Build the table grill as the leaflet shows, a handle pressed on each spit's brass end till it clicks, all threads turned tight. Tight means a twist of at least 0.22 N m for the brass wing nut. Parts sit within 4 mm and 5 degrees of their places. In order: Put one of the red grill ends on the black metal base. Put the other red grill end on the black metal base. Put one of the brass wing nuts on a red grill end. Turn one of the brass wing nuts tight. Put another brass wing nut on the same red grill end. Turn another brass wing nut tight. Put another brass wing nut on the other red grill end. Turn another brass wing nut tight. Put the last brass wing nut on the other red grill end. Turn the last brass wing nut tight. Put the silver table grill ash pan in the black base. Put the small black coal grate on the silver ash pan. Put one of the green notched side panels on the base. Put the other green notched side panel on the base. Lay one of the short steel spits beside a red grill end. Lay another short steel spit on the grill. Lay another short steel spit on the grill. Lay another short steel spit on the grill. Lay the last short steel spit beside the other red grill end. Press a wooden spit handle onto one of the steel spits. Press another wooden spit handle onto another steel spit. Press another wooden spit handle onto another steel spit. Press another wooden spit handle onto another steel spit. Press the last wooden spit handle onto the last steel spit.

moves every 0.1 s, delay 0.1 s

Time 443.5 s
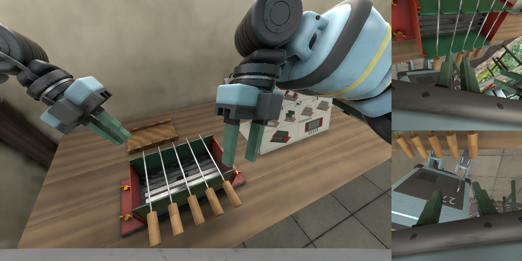C546 R519555282491583445588533536050e594536294 L458559299559579483579447531014e366530261 E500547

hold
hold
hold
hold
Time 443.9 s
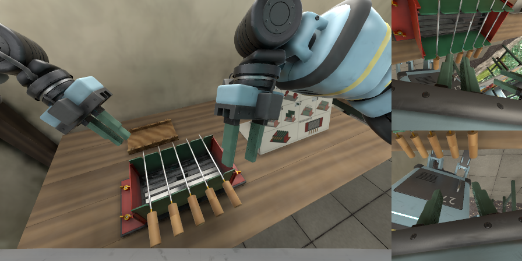C546 R519555282491583445588533536050e594536294 L458559299559579483579447531014e366530261 E500547

hold
hold
hold
hold
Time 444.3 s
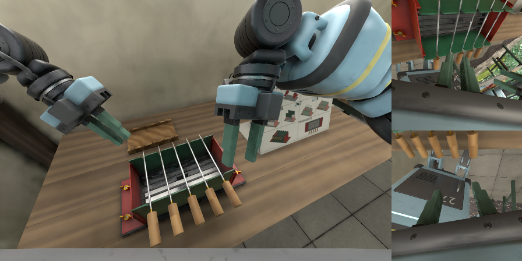C546 R519555282491583445588533536050e594536294 L458559299559579483579447531014e366530261 E500547

done
